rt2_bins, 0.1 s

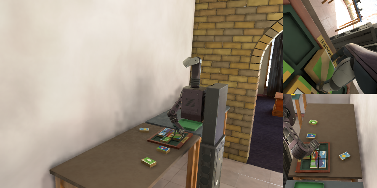R 213 -159 36, 2 33 -94, -100 -6 -4, 37, tips 13 4 105, 13 70 105, 5 37 53, -8 36 47, -18 35 43. Base. Camera -466 1508 767, 52 -83 -21, -84 -54 3

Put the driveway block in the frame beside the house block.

0 128 128 127 135 129 128 185 128 128 128 128 128 128 128 128 128 128 128 128 128 128 128 128 128 128
